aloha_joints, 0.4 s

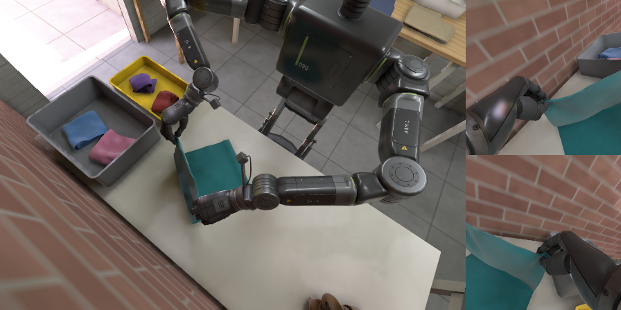R joints 103 59 -123 124 19 -65 121, 503 -254 205, 39 15 -91, 86 -41 31, 0, tips 15 50 120, 28 54 125, 4 56 125, -12 50 121, -28 52 109. L joints 88 22 -101 75 67 -22 47, 620 -39 205, 13 -40 -91, -84 44 -31, 0, tips 18 -48 121, 22 -58 127, 3 -52 124, -12 -49 122, -28 -51 109. Torso joints 351. Base. Camera 713 95 892, -38 -21 -90, -60 79 7
[1.531, 0.377, -1.769, 1.317, 1.172, -0.383, 0.816, 0.00, 0.018, -0.048, 0.121, 0.022, -0.058, 0.127, 0.003, -0.052, 0.124, -0.012, -0.049, 0.122, -0.028, -0.051, 0.109, 1.805, 1.035, -2.153, 2.172, 0.339, -1.132, 2.110, 0.00, 0.015, 0.050, 0.120, 0.028, 0.054, 0.125, 0.004, 0.056, 0.125, -0.012, 0.050, 0.121, -0.028, 0.052, 0.109, 0.351, 0.000, 0.000, 0.000]

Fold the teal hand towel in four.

[1.418, 0.530, -1.685, 1.547, 0.836, -0.428, 1.033, 0.00, 0.019, -0.072, 0.107, 0.020, -0.036, 0.117, 0.004, -0.045, 0.120, -0.012, -0.049, 0.122, -0.028, -0.051, 0.109, 1.712, 0.999, -2.174, 2.298, 0.196, -1.300, 2.224, 0.00, 0.020, 0.072, 0.107, 0.020, 0.038, 0.117, 0.004, 0.047, 0.121, -0.012, 0.050, 0.121, -0.027, 0.053, 0.109, 0.351, 0.000, 0.000, 0.000]
